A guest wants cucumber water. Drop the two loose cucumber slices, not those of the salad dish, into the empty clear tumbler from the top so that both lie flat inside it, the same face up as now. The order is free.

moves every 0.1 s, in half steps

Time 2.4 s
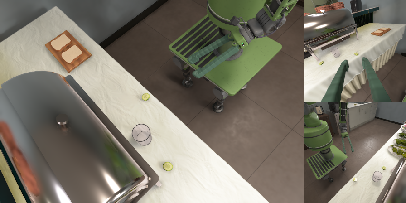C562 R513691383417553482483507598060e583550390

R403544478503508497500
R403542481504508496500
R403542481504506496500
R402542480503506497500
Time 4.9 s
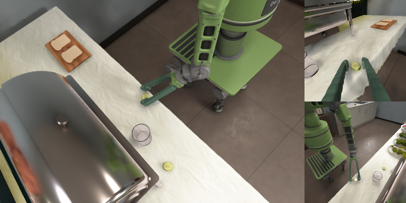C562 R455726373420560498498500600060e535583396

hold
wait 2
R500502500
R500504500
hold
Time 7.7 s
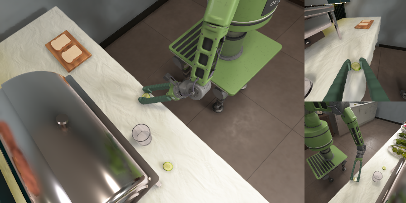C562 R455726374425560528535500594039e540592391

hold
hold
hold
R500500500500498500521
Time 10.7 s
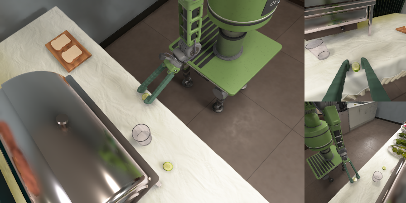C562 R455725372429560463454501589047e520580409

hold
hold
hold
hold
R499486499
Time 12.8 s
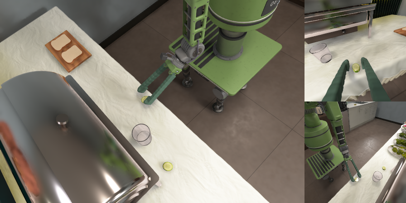C562 R456720369428560466457500590057e524575407

hold
hold
R496510499500498500500
R493520496500496500500
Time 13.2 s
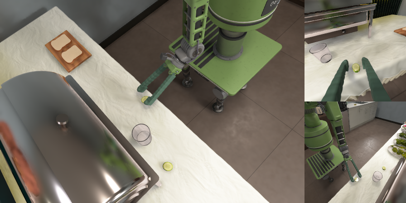C562 R455721369428560465457500590060e523576407

R493524496500496500500
R497524497500496500500
R500518500
R500512500500498500500
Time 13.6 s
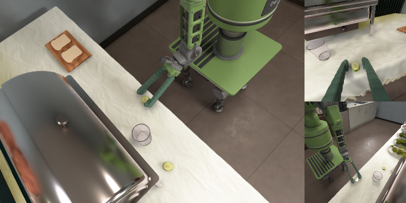C562 R455726369429560464454500589060e522581407

hold
hold
R500500500501500499490
R500496500501500499490
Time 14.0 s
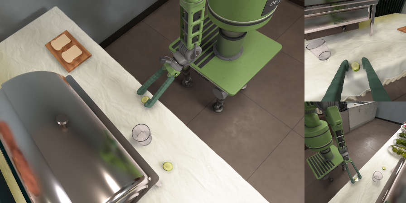C562 R455726368429560463454500589060e521581407

R500496500500500500473
hold
hold
hold
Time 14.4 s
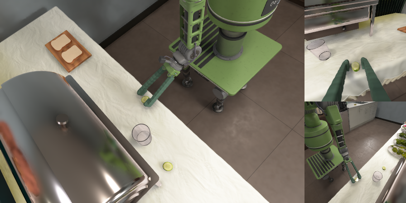C562 R455726368429560463454500589048e521580407

hold
hold
hold
hold
R500486497
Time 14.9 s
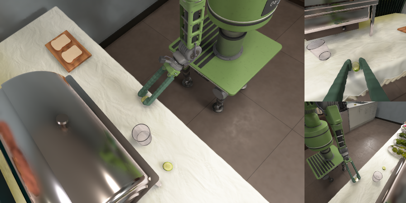C562 R455726368429560463454500589034e521580407

R501470496
R501460490
R499460483
R499470483
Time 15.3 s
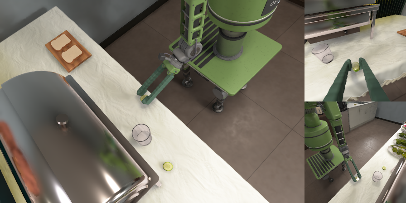C562 R455718366429560463454500589033e523573408

R500480489
R500492494
hold
R500500500
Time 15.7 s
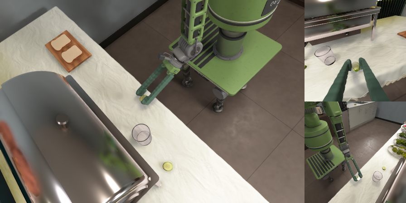C562 R455716365429560463454500589033e525571408

hold
hold
R500500500500498500500
hold
hold
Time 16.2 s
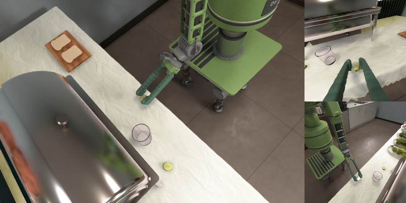C562 R455716365430560463453500588033e524571408

R500490489497500506500
R500480476493502510500
R499470463491502516500
R500462453489502520500
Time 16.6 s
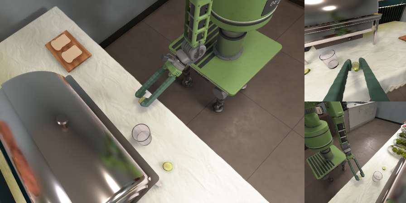C562 R454710359424552461454500589033e527572405

R499452442487502526500
R500446432486502530500
R498446425484502532500
R500452424481502532500
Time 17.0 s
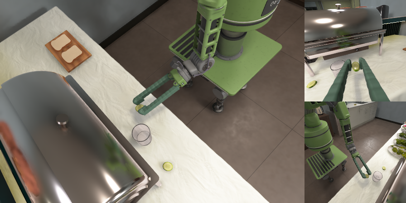C562 R454699344415530458456500590033e535579397

R501462419483500533500
R501474416484500532500
R501488422484502529500
R503500432487502526500
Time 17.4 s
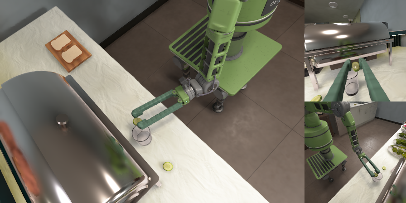C562 R453695326410505457457500590033e542596390

R502508448489500520500
R500508462492498514500
R500506476496498507500
R501504487499498504500
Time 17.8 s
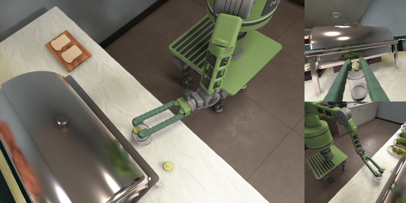C562 R454696319410495458458500591033e546611389

hold
hold
hold
hold
hold
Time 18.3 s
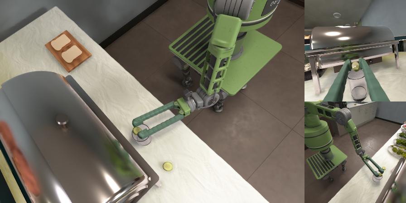C562 R454696319410494457457500590033e546612389

R501512499
R501522499
R501524499
R500514500
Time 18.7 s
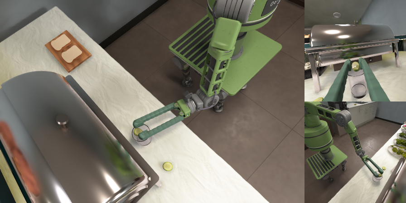C562 R454700318410494457457500590033e546616389

R500508500
hold
hold
hold
R500498500499500499527
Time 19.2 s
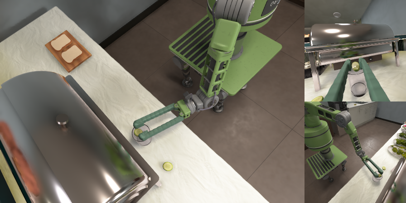C562 R454701318410494457457500590033e546617389

hold
hold
hold
hold
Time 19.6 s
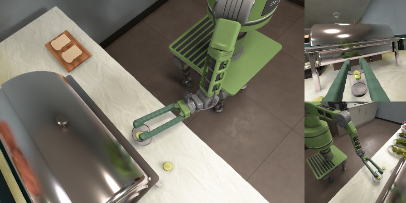C562 R454701318410495457457501590041e546617389

hold
hold
hold
hold
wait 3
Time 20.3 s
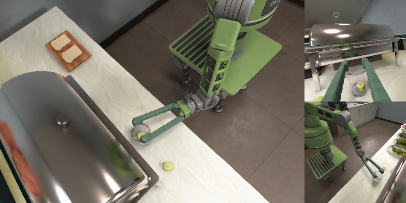C562 R454701318410495457457501590060e546617389

R509498490504496496500
R520494478505494491500
R530488468507492487500
R536490457509490484500
